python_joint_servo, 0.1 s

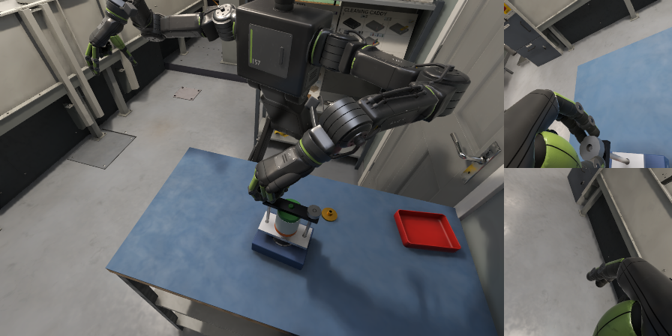R joints 63 68 -29 118 62 -108 53, 438 -376 271, -1 0 -100, 92 -39 -1, 96, tips 15 -12 123, 24 105 124, 6 106 125, -10 40 66, -21 39 60. L joints 104 62 -97 89 110 -61 -23, 531 284 204, -1 0 -100, -67 74 1, 21, tips 15 -30 124, 24 -64 125, 6 -67 125, -10 -40 61, -21 -40 55. Torso joints 458. Base. Camera 828 423 639, -57 -37 -74, -57 82 2
right.servo_j([1.098, 1.186, -0.505, 2.063, 1.088, -1.887, 0.932])
right.gripper.move(0.096)
right.move_thumb(0.015, -0.012, 0.123)
right.move_index(0.024, 0.105, 0.124)
right.move_middle(0.006, 0.106, 0.125)
right.move_ring(-0.010, 0.040, 0.066)
right.move_little(-0.021, 0.039, 0.060)
left.servo_j([1.811, 1.077, -1.700, 1.562, 1.924, -1.059, -0.400])
left.gripper.move(0.021)
left.move_thumb(0.015, -0.030, 0.124)
left.move_index(0.024, -0.064, 0.125)
left.move_middle(0.006, -0.067, 0.125)
left.move_ring(-0.010, -0.040, 0.061)
left.move_little(-0.021, -0.040, 0.055)
torso.move(0.458)
base.move(0.000, 0.000, 0.000)

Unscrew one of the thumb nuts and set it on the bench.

right.servo_j([1.099, 1.185, -0.507, 2.063, 1.087, -1.888, 0.932])
right.move_index(0.023, 0.106, 0.124)
right.move_little(-0.021, 0.038, 0.060)
left.servo_j([1.876, 1.111, -1.767, 1.720, 1.625, -0.989, 0.152])
left.gripper.move(0.007)
left.move_thumb(0.015, -0.040, 0.121)
left.move_index(0.023, -0.058, 0.123)
left.move_middle(0.006, -0.061, 0.123)
left.move_ring(-0.010, -0.040, 0.058)
left.move_little(-0.021, -0.040, 0.053)
